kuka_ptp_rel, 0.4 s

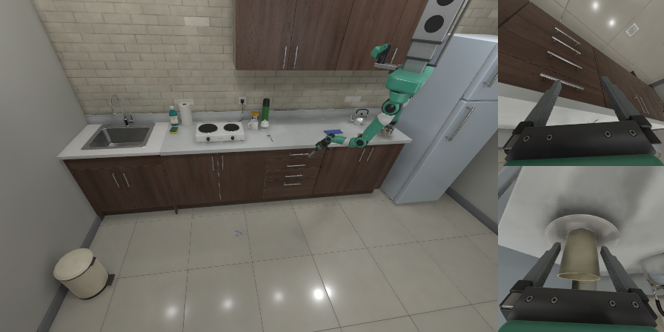R joints 85 19 61 0 -44 0, 45 -697 943, 6 -59 -81, 100 9 0, 80. L joints 0 10 71 0 -52 0, 428 199 912, 48 0 -88, 0 100 0, 80. Torso joints 492. Base. Camera -165 1784 1983, 51 -60 -61, -75 -66 4

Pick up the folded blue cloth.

R: PTP_REL {A1 -2.74, A2 -15.08, A3 23.41, A4 -0.12, A5 -6.31, A6 0.38}
